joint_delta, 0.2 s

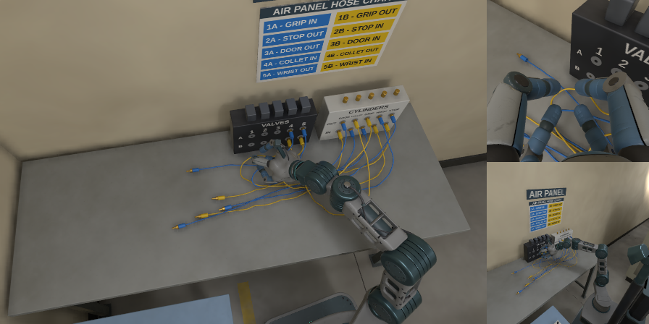R joints 57 -75 10 89 -7 29 133, 679 80 155, 70 35 -62, -6 -83 -55, 34, tips 0 -27 157, 26 0 157, 0 26 157, -26 0 157. Torso joints 381. Base. Camera 176 332 1226, 43 -16 -89, -33 -94 1

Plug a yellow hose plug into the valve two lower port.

R482560562443319517464489t500506498i490500496m500490496r510500496 B500500500
